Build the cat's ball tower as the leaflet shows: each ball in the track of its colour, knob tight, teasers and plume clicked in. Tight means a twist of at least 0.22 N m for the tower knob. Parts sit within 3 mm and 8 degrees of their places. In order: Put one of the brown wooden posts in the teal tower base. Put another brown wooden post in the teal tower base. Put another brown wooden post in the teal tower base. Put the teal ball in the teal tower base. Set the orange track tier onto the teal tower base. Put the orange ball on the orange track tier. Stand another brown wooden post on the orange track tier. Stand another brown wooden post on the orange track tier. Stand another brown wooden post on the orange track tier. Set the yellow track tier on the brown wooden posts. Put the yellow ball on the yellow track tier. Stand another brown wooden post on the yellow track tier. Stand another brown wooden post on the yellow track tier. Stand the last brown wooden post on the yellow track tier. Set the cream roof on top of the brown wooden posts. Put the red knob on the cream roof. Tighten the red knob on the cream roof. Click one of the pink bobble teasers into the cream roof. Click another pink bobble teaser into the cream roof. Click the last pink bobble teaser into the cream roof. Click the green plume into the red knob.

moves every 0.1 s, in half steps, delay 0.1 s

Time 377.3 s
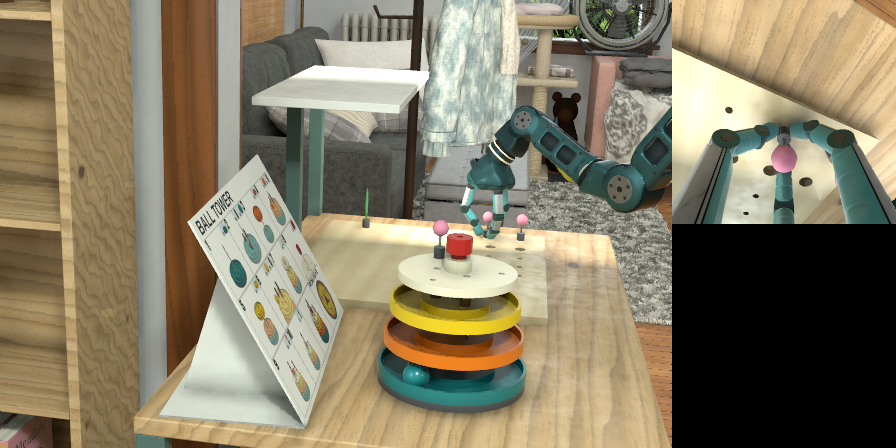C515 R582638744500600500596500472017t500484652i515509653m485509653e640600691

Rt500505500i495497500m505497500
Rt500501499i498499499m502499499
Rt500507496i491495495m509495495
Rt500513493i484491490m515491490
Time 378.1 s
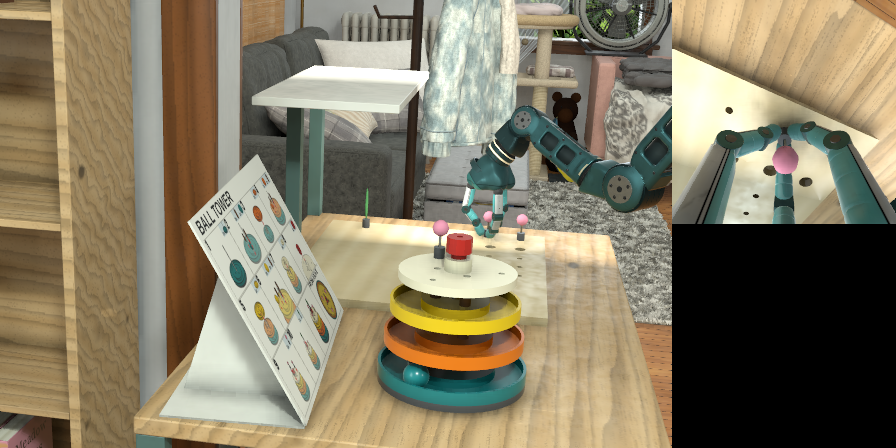C515 R582638744500600500596500472010t500487652i512507652m488507652e640600691

R500486500
R500472500
R500460500
R493456483498494499500
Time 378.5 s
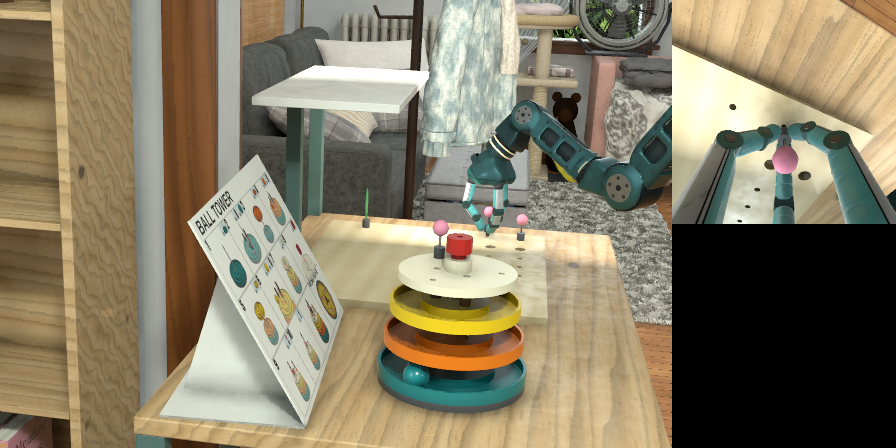C515 R582634744500600500596500472010t500487652i512507652m488507652e639599692

R485462456498488499500
R475464428497480496500
R469464409497476494500m513492493
R466466398497472494500t500512494i485491491m515491491
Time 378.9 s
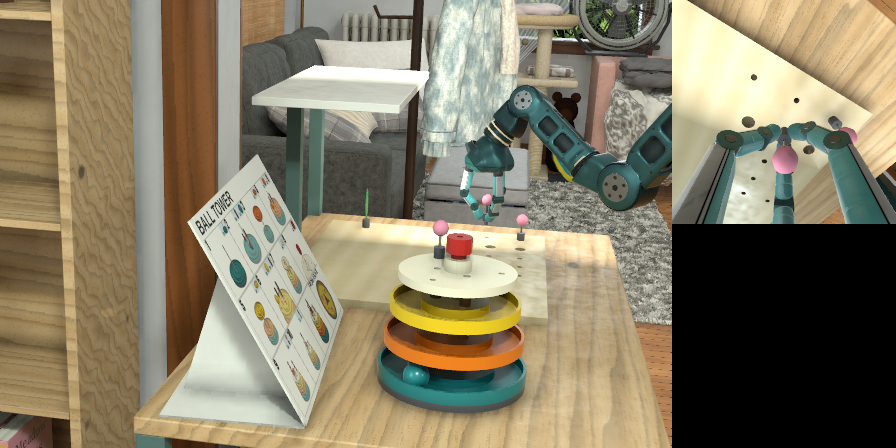C515 R579626734502600499598498482010t500487652i512507652m488507652e637599690

R469470393496472495500t500513493i483490489m517490490
R470472391496472495500t500514492i482489488m518489488
R471474389496472495500
R471476389496472495500
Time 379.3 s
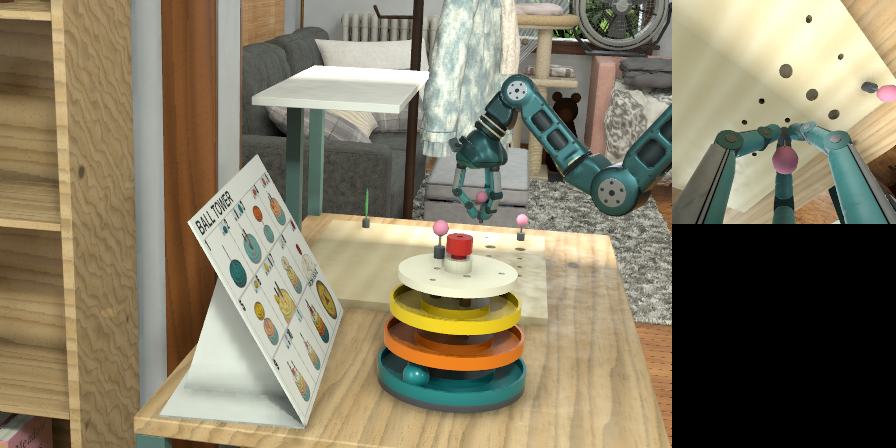C515 R573620712506600498600494502010t500487652i512507652m488507652e632599684

R472476387497472496500m517490489
R473476388497472496500t500513493i483490489
R476478388496472498500t500510495i487492492m512492492
R478478388496474498500t500512494i485491491m514491491
